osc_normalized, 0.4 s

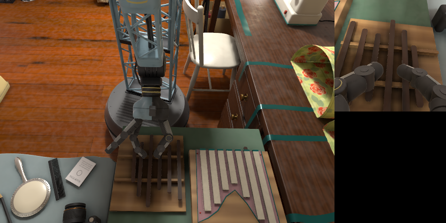R 581 266 70, 74 22 -64, 32 -95 5, 20, tips 0 -23 176, 30 124 157, 0 20 178, -30 123 159. Camera 852 396 706, -56 -16 -81, -30 95 2

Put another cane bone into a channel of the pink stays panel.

[0.216, -0.300, -0.007, 0.001, 0.000, 0.028, 0.74, 0.000, 0.000, 0.000, 0.000, 0.000, 0.000, 0.000, 0.000, 0.000, 0.000, 0.000, 0.000]
